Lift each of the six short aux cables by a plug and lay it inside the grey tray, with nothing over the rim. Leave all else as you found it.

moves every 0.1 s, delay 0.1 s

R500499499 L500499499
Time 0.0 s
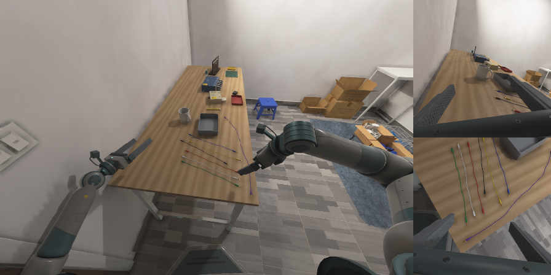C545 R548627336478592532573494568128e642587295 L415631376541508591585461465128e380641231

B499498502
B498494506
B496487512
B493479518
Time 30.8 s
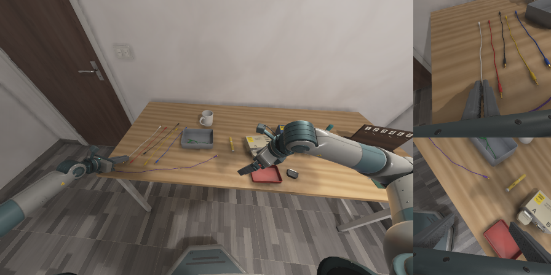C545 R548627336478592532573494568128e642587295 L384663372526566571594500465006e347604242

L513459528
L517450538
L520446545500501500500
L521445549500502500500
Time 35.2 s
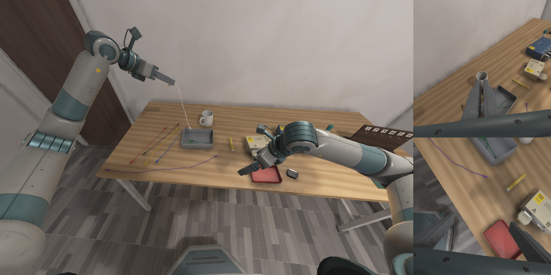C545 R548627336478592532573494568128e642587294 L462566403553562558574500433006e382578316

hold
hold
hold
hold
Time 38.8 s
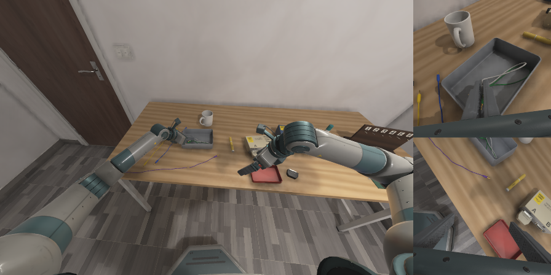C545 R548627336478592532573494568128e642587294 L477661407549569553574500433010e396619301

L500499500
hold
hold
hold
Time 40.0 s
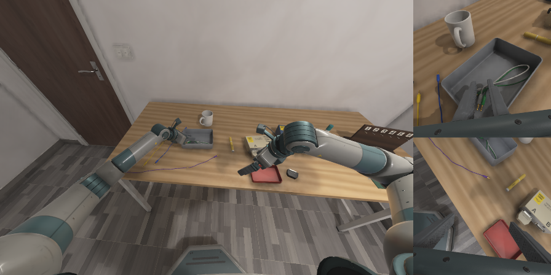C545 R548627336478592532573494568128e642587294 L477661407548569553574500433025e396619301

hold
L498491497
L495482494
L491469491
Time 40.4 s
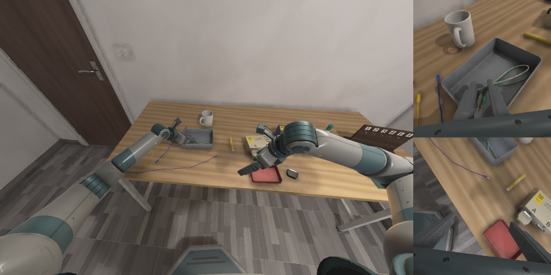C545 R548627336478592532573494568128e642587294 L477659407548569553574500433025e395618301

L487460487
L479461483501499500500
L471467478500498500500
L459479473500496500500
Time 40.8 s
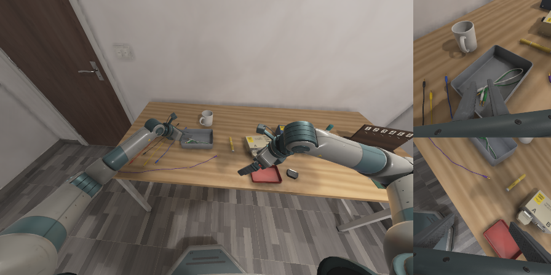C545 R548627336478592532573494568128e642587294 L471648403548569554575500434025e388615299

L449488469500495500500
L441496465500494500500
L437498463501494499500
L436499462501493499500
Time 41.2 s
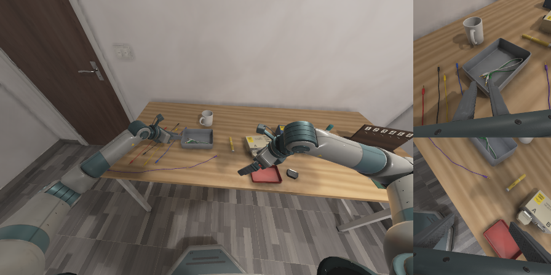C545 R548627336478592532573494568128e642587294 L457645394545569557579500438025e378614291

L436499462500493499500
L436499463500493500500
L436499463500493500500
L436499463500493500500
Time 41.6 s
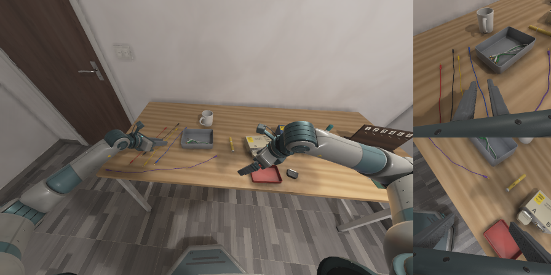C545 R548627336478592532573494568128e642587295 L434645382540568561584500445025e359609271

L436500462501493500500
L436500462501493500500
L436502462501493499500
L436507463500493499500
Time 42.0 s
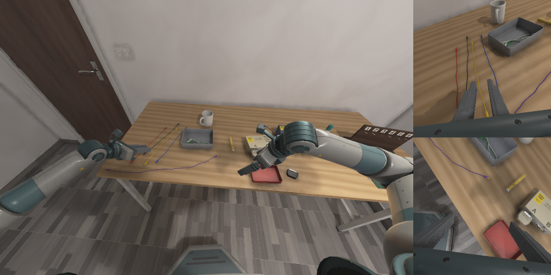C545 R548627336478592532573494568128e642587295 L414645370535568565588500452025e347599253

L437513464500493500500
L441519466500494500500
L446521469500494500500e482460467
L458518475500495500500e487467477
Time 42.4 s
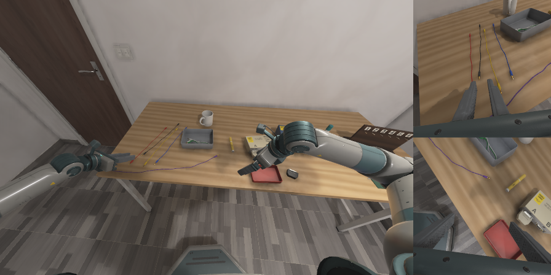C545 R548627336478592532573494568128e642587295 L395650360531567567591500458025e339586239

L469513482
L483507489
hold
hold
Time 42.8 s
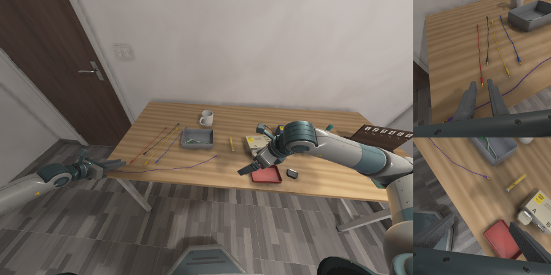C545 R548627336478592532573494568128e642587295 L387654355529567568592500461025e337579236

L500499498
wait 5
L501499499
hold
hold
L506505510501500500500
L510512520
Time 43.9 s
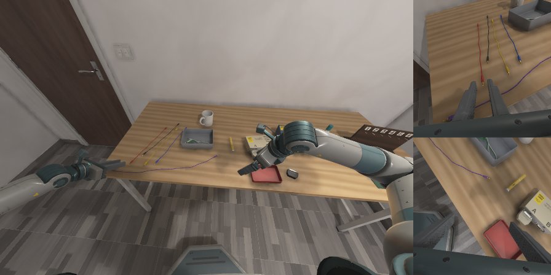C545 R548627336478592532573494568128e642587295 L387654355529568568592500461025e337580236

L514522529502500500500
L515527531
L513525526
L510519519
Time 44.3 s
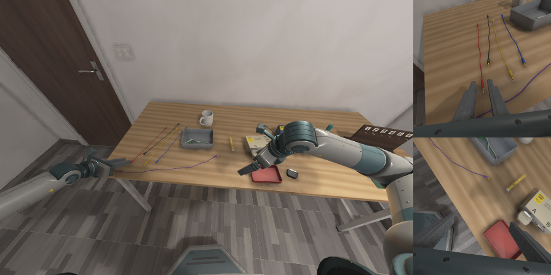C545 R548627336478592532573494568128e642587295 L391660362529567569592500461025e341591240

L506510511
hold
L501501501
L501499500500499500475
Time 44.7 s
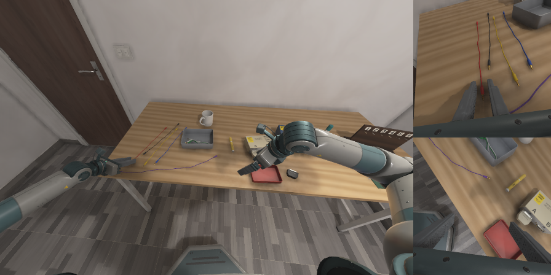C545 R548627336478592532573494568128e642587295 L393665367529566569592500461025e344598244

hold
L500499500
hold
hold
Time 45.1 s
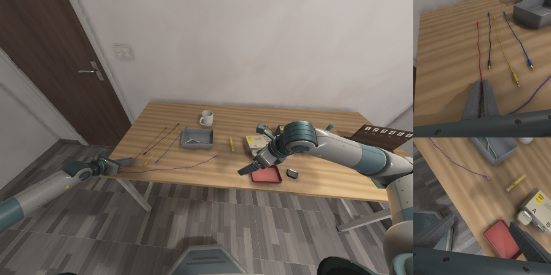C545 R548627336478592532573494568128e642587295 L393665368529566569592500461006e345598244

hold
L502493503
L504485508
L509471518
L513459527
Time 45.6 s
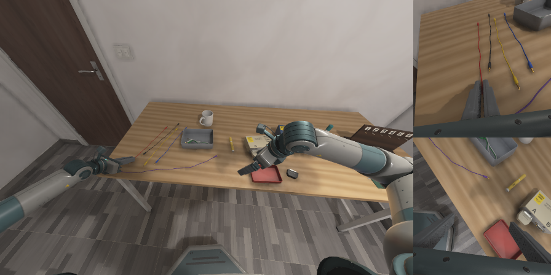C545 R548627336478592532573494568128e642587295 L394661370529566569592500461006e345598246

L518450537500501500500
L520446544e511501544
L522445548500502500500
L523445550501502500500
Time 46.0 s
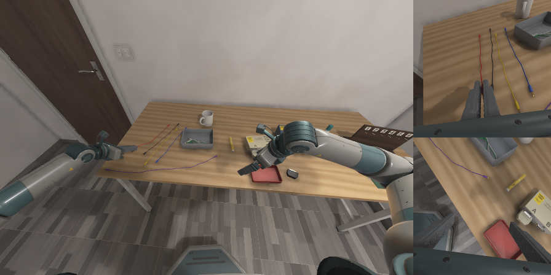C545 R548627336478592532573494568128e642587295 L399646383529566569592500461006e348599257

L524445550501503500500
L524445551501504500500
L524444551501504500500
L524444551502505499500
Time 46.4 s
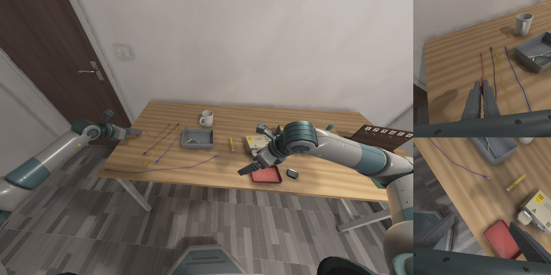C545 R548627336478592532573494568128e642587295 L407630399532566568590500457006e354598274

L524444550502505499500
L524443549502505499500
L523442547502505500500
L521440544502505500500
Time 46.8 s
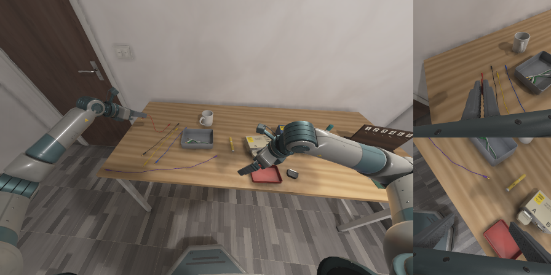C545 R548627336478592532573494568128e642587295 L414613414537565567588500452006e363593292

L518439538502505500500
L516438532502505499500
L515438523502505499500
L516438515502505499500
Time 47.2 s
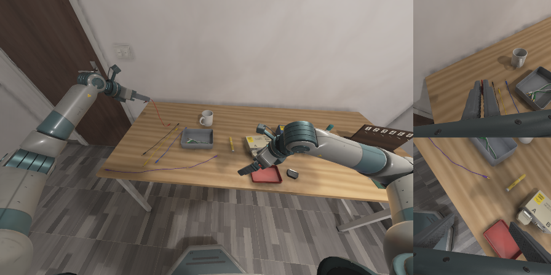C545 R548627336478592532573494568128e642587294 L419596425540563566585500448006e369586302

L518441504502505499500
L521445495501505499500
L527451486501505500500
L533457480501506500500
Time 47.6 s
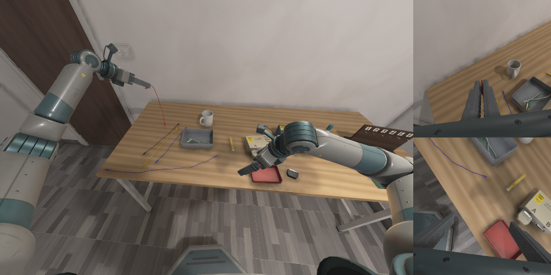C545 R548627336478592532573494568128e642587294 L425577426545562564582500443006e373575310

L538465476501506500500
L541472474500506499500
L543480473500506499500
L543487472500505499500
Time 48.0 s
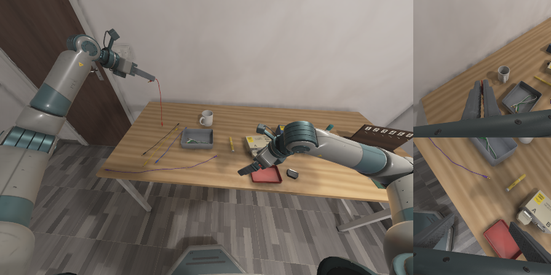C545 R548627336478592532573494568128e642587294 L438567419549561562578500438006e374572312

L544493472500505500500
L543496472500504500500
L542498473500504500500
L539499475
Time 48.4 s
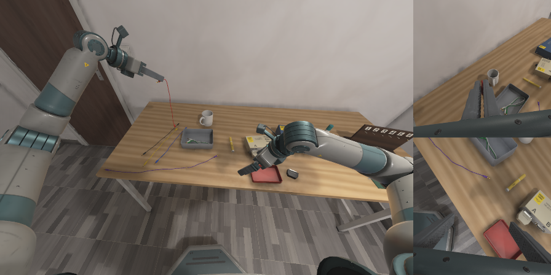C545 R548627336478592532573494568128e642587294 L451566410551561560576501435006e376573313

L533499478500503500500
L526499482
L519499486
L513499490
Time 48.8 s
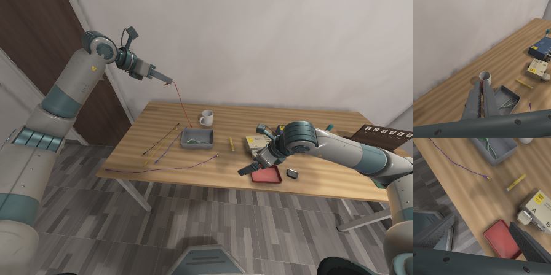C545 R548627336478592532573494568128e642587294 L460566405553561559574501433006e378574314

hold
hold
L501499498
hold
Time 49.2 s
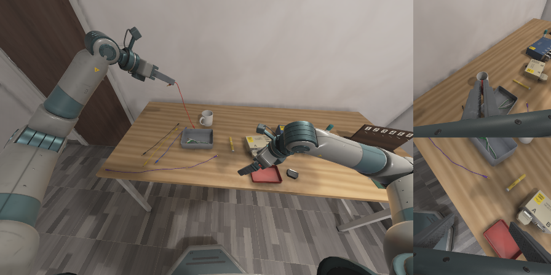C545 R548627336478592532573494568128e642587294 L462566404553561558574500433006e378574315

hold
hold
hold
L499499499
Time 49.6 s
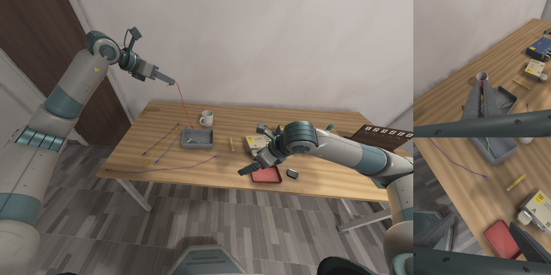C545 R548627336478592532573494568128e642587294 L462566404553561558574500433006e378574315

hold
hold
hold
hold
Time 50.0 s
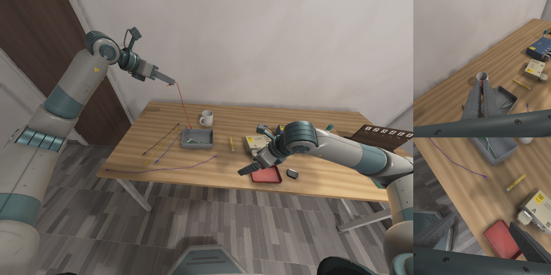C545 R548627336478592532573494568128e642587294 L462566404553561558574500433006e378574315

hold
hold
hold
hold
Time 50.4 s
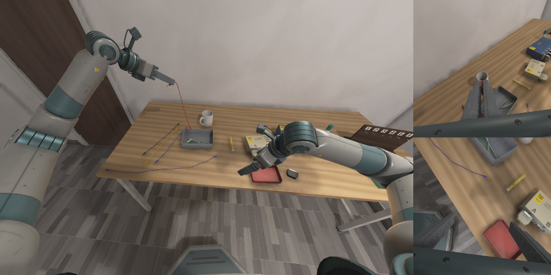C545 R548627336478592532573494568128e642587294 L462566404553561558574500433006e378574315

hold
hold
hold
hold
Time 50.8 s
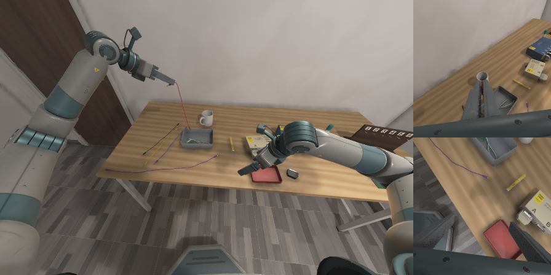C545 R548627336478592532573494568128e642587294 L462566404553561558574500433006e378574315

hold
hold
L500504499499500500500
L501512499
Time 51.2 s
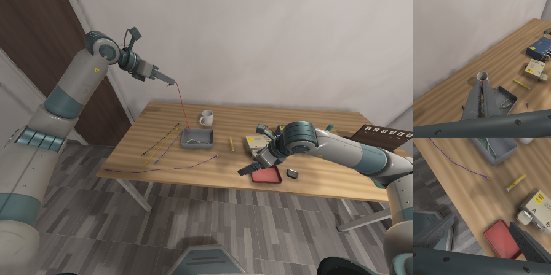C545 R548627336478592532573494568128e642587294 L462566404553561558574500433006e378574315

L505526500498500501500
L512537502
L526542505
L540541508499499501500
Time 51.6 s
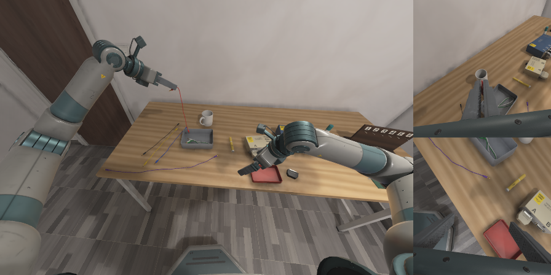C545 R548627336478592532573494568128e642587294 L465576404553563557574500433006e380579315

L552536509499499501500
L557535506498500502500
L553539499
L543547490499500502500
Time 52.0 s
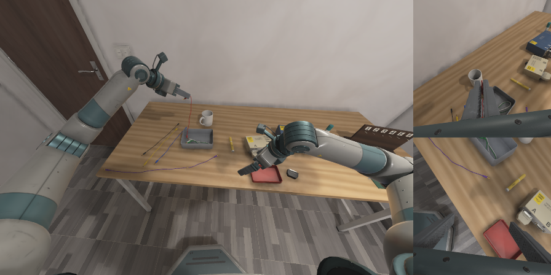C545 R548627336478592532573494568128e642587294 L481587407551565556574500433006e391584319

L529555480499500502500
L516558472
L501557466498500501500
L486555464498500501500
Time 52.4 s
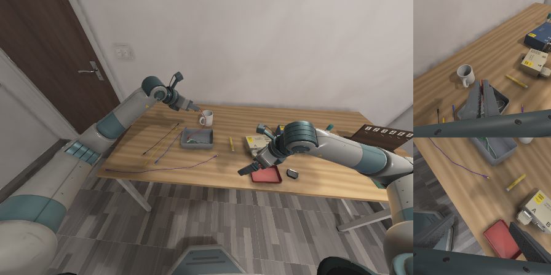C545 R548627336478592532573494568128e642587294 L489605400550566556574500433006e393595316

L475555467
L468556473498500501500
L469559482498501501500
L472562492
